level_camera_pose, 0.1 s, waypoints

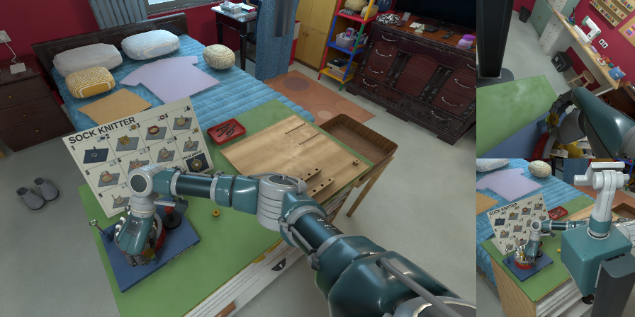R -244 648 248, 0 100 1, -38 1 -93, 19, tips 14 29 124, 24 63 125, 6 63 125, -10 40 64, -21 39 58. Base. Head -20 47. Camera 745, 0 73 68, 100 0 0
R439662312500600501462501407019t500500500i500500500m500500500r500500500l500500500 B500500500 E500500

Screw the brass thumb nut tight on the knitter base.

R439662312499600501423500437004t503517495i499492498m500493497r500500498l501500498 E497500
